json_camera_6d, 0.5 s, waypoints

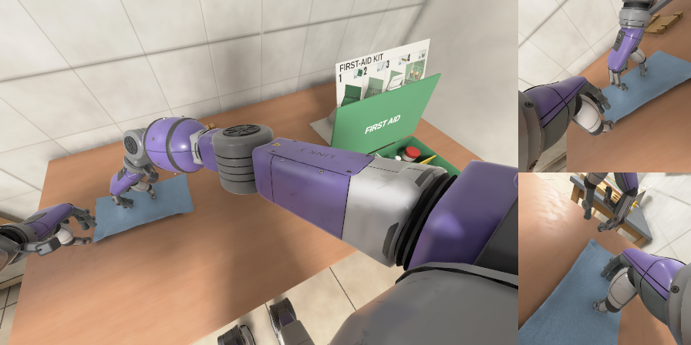R -361 83 580, 1 58 81, -94 28 -19, 50, tips 15 14 124, 24 79 125, 6 79 125, -10 40 66. L -419 145 462, 0 57 82, 36 77 -54, 22, tips 15 -28 124, 24 -65 125, 6 -65 126, -10 -40 66. Base. Head -25 55. Camera 544, 0 -57 -82
{"right": {"position": [-0.361, 0.083, 0.580], "rotation": [0.341, 0.764, -0.548, -0.940, 0.281, -0.193], "gripper": 0.050, "thumb": [0.015, 0.014, 0.124], "index": [0.024, 0.079, 0.125], "middle": [0.006, 0.079, 0.125], "ring": [-0.010, 0.040, 0.066]}, "left": {"position": [-0.419, 0.145, 0.462], "rotation": [0.935, -0.291, 0.204, 0.356, 0.765, -0.537], "gripper": 0.022, "thumb": [0.015, -0.028, 0.124], "index": [0.024, -0.065, 0.125], "middle": [0.006, -0.065, 0.126], "ring": [-0.010, -0.040, 0.066]}, "base": [0.000, 0.000, 0.000], "head": [-0.437, 0.959]}

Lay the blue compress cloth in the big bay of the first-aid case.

{"right": {"position": [-0.360, 0.085, 0.584], "rotation": [0.340, 0.768, -0.543, -0.941, 0.281, -0.191], "gripper": 0.050, "thumb": [0.015, 0.014, 0.124], "index": [0.024, 0.079, 0.125], "middle": [0.006, 0.080, 0.125], "ring": [-0.010, 0.040, 0.066]}, "left": {"position": [-0.419, 0.145, 0.462], "rotation": [0.935, -0.291, 0.204, 0.355, 0.765, -0.537], "gripper": 0.022, "thumb": [0.015, -0.028, 0.125], "index": [0.024, -0.066, 0.125], "middle": [0.006, -0.065, 0.126], "ring": [-0.010, -0.040, 0.066]}, "base": [0.000, 0.000, 0.000], "head": [-0.435, 0.959]}
